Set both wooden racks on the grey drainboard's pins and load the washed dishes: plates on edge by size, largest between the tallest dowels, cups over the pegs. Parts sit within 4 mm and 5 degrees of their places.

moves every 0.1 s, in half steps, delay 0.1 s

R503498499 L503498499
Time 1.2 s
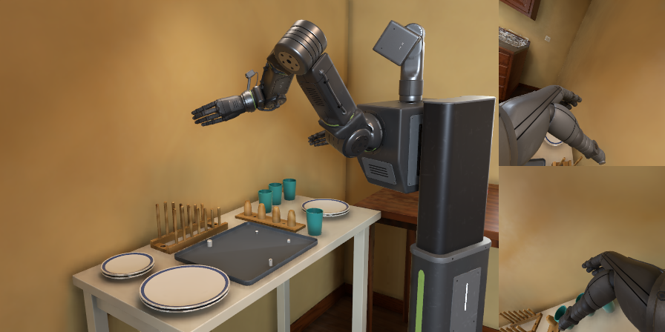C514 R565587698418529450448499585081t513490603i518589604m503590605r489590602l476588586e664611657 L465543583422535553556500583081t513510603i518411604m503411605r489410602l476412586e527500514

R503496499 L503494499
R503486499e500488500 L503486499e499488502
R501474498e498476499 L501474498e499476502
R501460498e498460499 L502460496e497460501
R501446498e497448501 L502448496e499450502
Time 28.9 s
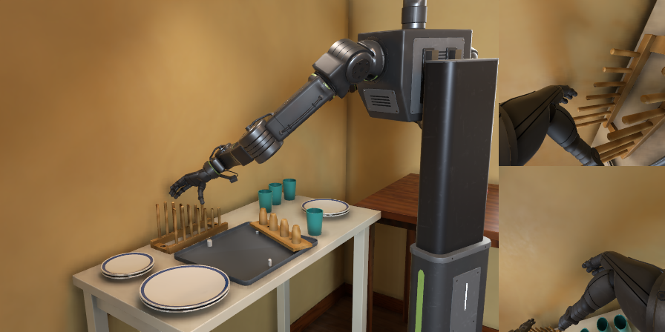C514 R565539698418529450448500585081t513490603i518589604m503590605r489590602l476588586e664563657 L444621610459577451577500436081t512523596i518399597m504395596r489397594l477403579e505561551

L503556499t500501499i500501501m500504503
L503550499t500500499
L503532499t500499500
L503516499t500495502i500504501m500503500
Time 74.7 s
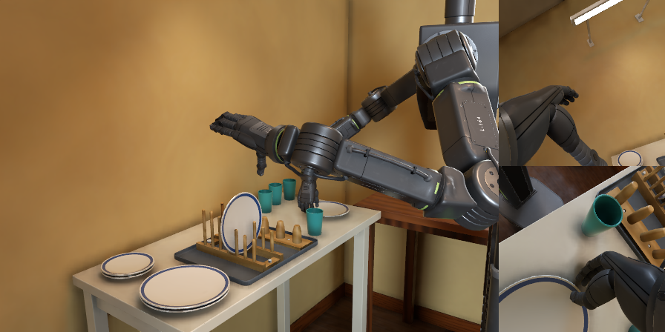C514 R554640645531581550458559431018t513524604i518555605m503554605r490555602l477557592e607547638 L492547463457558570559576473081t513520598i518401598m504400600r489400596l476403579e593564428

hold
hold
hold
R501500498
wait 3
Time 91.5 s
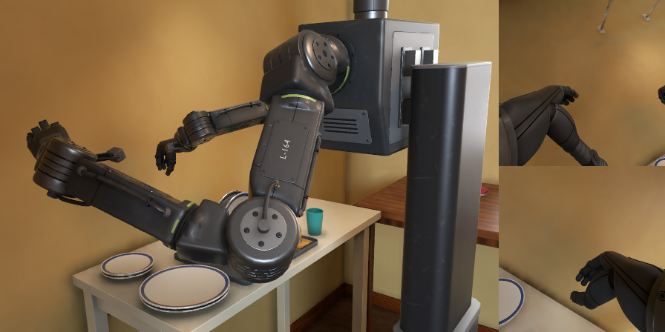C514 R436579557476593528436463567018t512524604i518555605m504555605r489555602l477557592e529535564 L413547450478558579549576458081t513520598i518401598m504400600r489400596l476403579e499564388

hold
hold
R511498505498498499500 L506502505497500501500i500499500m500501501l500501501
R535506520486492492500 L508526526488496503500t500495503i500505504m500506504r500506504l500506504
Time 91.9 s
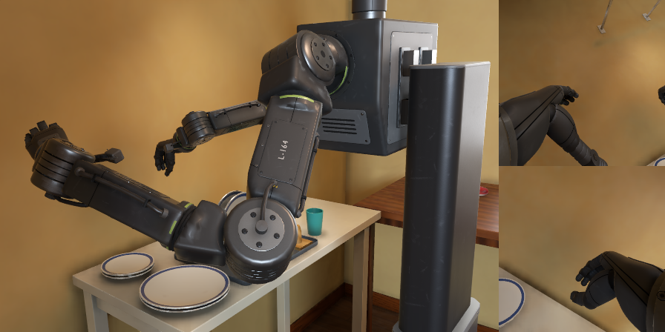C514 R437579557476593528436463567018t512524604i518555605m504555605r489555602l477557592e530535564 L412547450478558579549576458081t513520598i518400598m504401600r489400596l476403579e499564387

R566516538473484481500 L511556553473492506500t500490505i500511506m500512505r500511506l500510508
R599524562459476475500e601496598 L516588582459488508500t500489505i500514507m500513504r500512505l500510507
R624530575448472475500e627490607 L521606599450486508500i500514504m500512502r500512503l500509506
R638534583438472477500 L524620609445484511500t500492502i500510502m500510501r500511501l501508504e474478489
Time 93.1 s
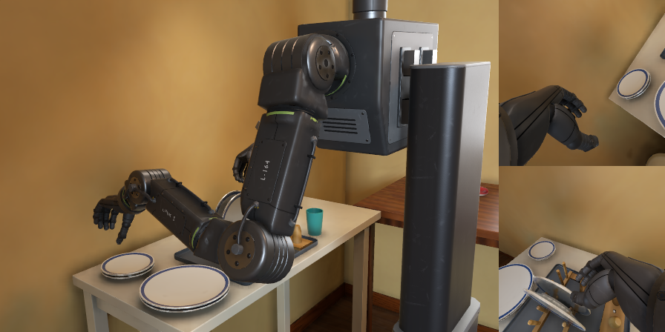C514 R496595589474575440424522561018t512524604i518555605m504555605r489555602l477557592e597536591 L419602495460592505558529424035t512490605i518442605m504442605r490442602l477437592e499582420

R656542578471560535500 L521628621439484499500t500489500i500503500r500503500l500503500e476514658
R641536567485560528500 L518614607446486498500t500495500m499500500l500503500e454494628
R622532556492556523500 L515598590454488499500t501496499i500504499m500503499e440478605
R606528547499552517500 L511584573461488498500t500498500i500501500m500501500r500501500e439470598
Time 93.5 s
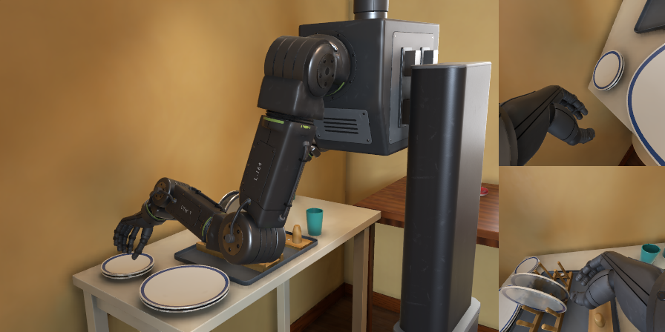C514 R518601601443561444442519580018t512524604i518555605m504555605r489555602l477557592e618534585 L422622512462589474564505424023t513481604i518446605m503444605r490444602l477442592e494583442

R603528544502552514500 L506578564464488497500t500497500i500501500m501500500e452466603
R609530546508556512500 L507574562467490496500t501491498i500503499m500501500e467462619
R619532548511560509500 L506564555470492498500t500497500i500499500m500500501
R631534556515566507500 L507542538481496498500t500495499i500502500m500501500
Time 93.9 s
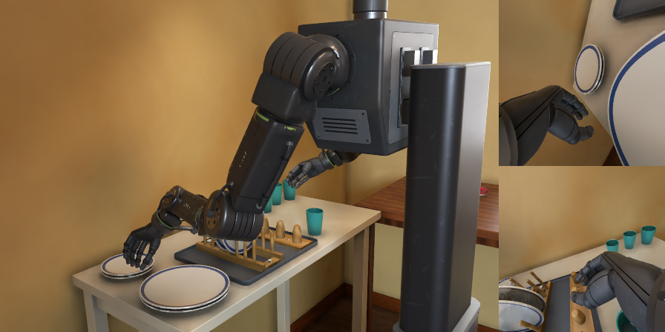C514 R534605609425557466467513593018t512524604i518555605m504555605r489555602l477557592e631538575 L423634523466582455569489428015t513474603i518448605m504446605r490445602l477443592e487577460

R637534557518568504500e566540411 Lt499502501i500497501m500499500
R630532553522566501500e552538418
R611528541520556500500 Li500498500
R572518525513538499500
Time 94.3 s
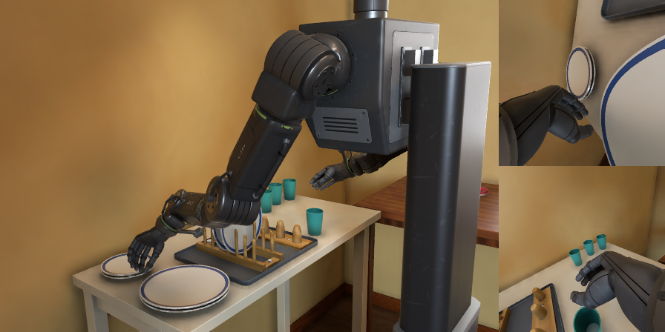C514 R554610620418558500502503600018t512524604i518555605m504555605r489555602l477557592e641543562 L424637525467581451570486429018t513476604i518445605m504445605r490445602l477443592e487575465

R536510512
hold
hold
hold
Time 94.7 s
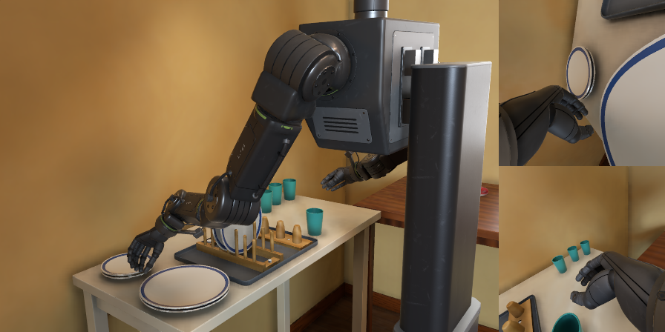C514 R559612622419558508510500599018t512524604i518555605m504555605r489555602l477557592e642545559 L424637525467581451569486429019t513476604i518445605m504445605r490445602l477443592e487575466

hold
hold
R500498496
R496498494 L498500495
R496498494
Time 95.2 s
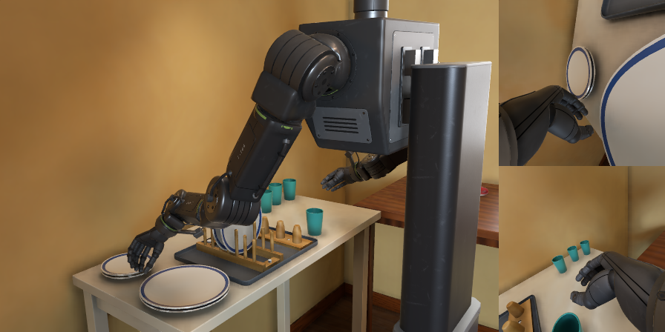C514 R559612622419557508510500599018t512524604i518555605m504555605r489555602l477557592e642545559 L424637525467581451569486429019t513476604i518445605m504445605r490445602l477443592e487575465

hold
hold
hold
hold
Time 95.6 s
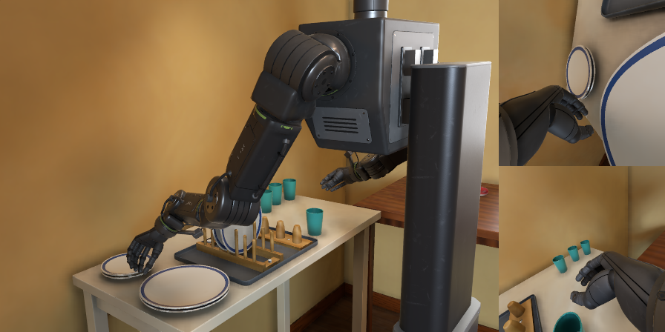C514 R558612621419557508510500599018t512524604i518555605m504555605r489555602l477557592e642545560 L424637525467581451569486429019t513476604i518445605m504445605r490445602l477443592e487575465

L505514498
L508526497
L515530496
L518524493500498500500
L527516488
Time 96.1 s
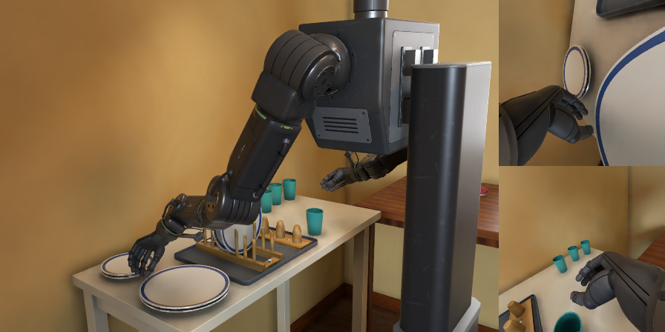C514 R558612621419557508510500599018t512524604i518555605m504555605r489555602l477557592e642545560 L425641524467581451569486429019t512476604i518445605m504445605r490445602l477443592e488575466

L535508485
L540504483
L541502481i500502500
L533498484i500503500
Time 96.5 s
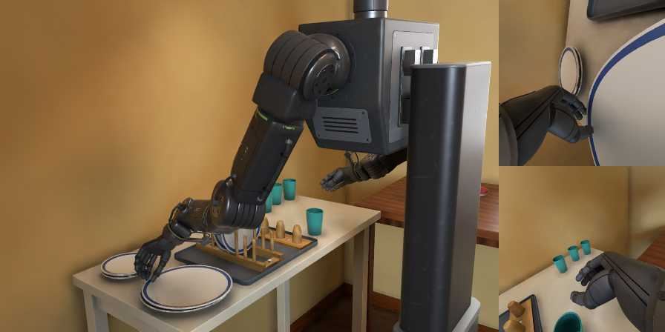C514 R558612621419557508510500599018t512524604i518555605m504555605r489555602l477557592e642545560 L430642523467581451570486430020t512476604i518443606m504445605r490445602l477443592e491578462

L524488486500502500500
L514472493500506500500i500504499
L509452495500512500500
L513428495500528500500
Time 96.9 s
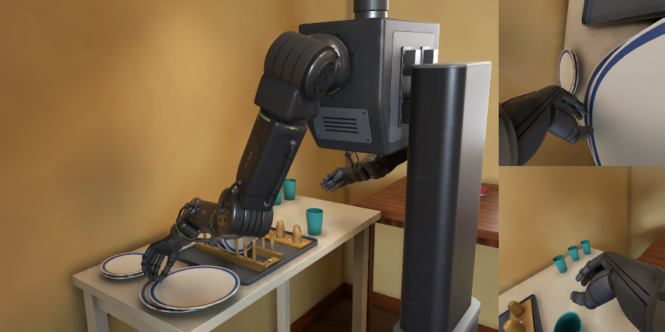C514 R558612621419557508510500599018t512524604i518555605m504555605r489555602l477557592e642545560 L434640521466581452569486429018t512476604i518446605m504445605r490445602l477443592e493580458

L523408493500544500500i500499500
L534386489498566499500
L545374487494580499500
L559376485488590501500e449486398
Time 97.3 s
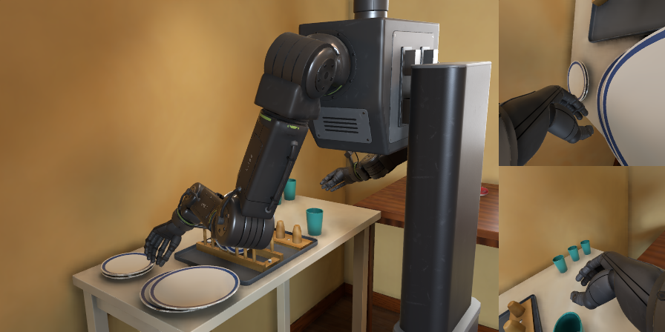C514 R558612621419557508510500599018t512524604i518555605m504555605r489555602l477557592e642545560 L437625521455581461549486414018t512476604i518446605m504445605r490445602l477443592e491581444

L574392482481594503500
L593424478475594502500
L610452475470594504500
L623478474463590503500
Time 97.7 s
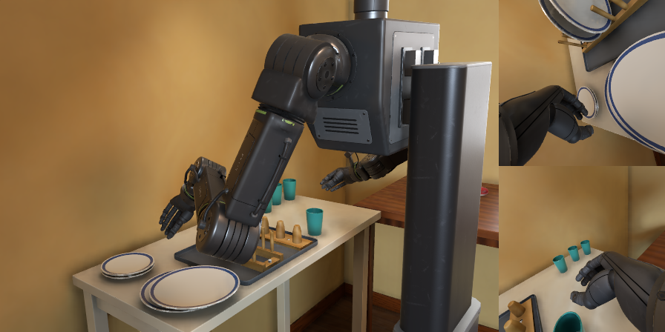C514 R558612621419557508510500599018t512524604i518555605m504555605r489555602l477557592e642545560 L449609519439577481502477403018t512476604i518446605m504445605r490445602l477443592e483578431

L628492474460588506500
L621502479458578505500e447468501
L608508483458570505500e389426532
L592524480456564506500e361398565
